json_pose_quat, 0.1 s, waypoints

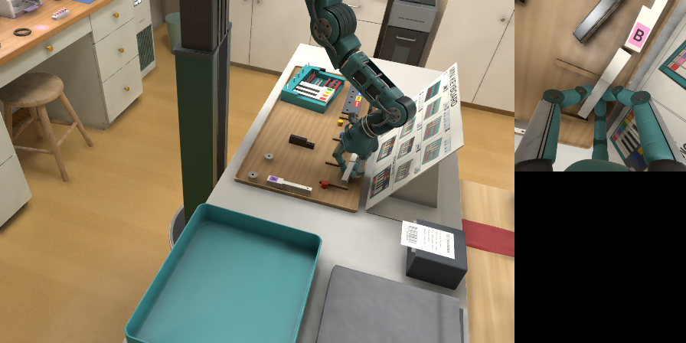R 356 -191 804, 2 8 -100, 97 -25 0, 12, tips 0 -21 153, 9 5 148, -9 5 148. Base. Camera 198 -1152 1575, -9 75 -65, 98 17 7
{"arm": {"position": [0.356, -0.191, 0.804], "rotation": [0.026, -0.789, -0.613, -0.035], "gripper": 0.012, "thumb": [0.000, -0.021, 0.153], "index": [0.009, 0.005, 0.148], "middle": [-0.009, 0.005, 0.148]}, "base": [0.000, 0.000, 0.000]}

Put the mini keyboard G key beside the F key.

{"arm": {"position": [0.356, -0.191, 0.806], "gripper": 0.000, "thumb": [0.000, -0.003, 0.144], "index": [0.001, 0.000, 0.142], "middle": [0.001, 0.000, 0.141]}}
